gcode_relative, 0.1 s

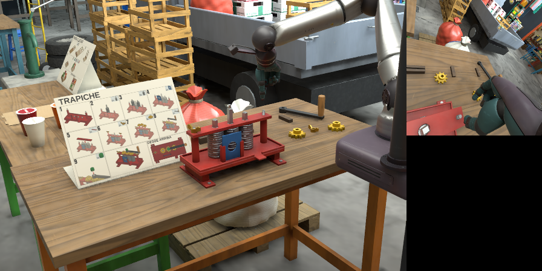R 530 121 223, 0 0 -100, 75 -67 0, 21, tips 15 22 124, 15 73 125, 6 43 74, -10 40 66, -22 39 60. Base. Camera -736 1049 707, 81 -44 -37, -49 -87 -5

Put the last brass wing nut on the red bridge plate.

G91 G1 X5.2 Y-20.8 Z-9.0 A0.1 B-0.1 C-3.1 S21.1
